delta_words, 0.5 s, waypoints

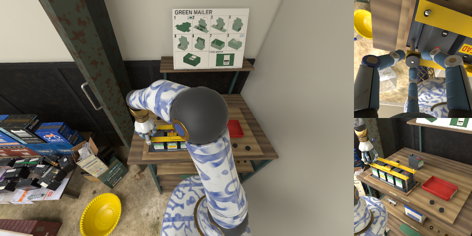R -149 559 371, 1 100 0, 98 -1 -22, 35, tips 0 -25 147, 22 13 146, -22 13 146. Base. Camera 1549, 0 74 67, 100 0 0

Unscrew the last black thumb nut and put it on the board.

R up 1 cw 7 close 5t500504500i498498500m502499500 B500500500
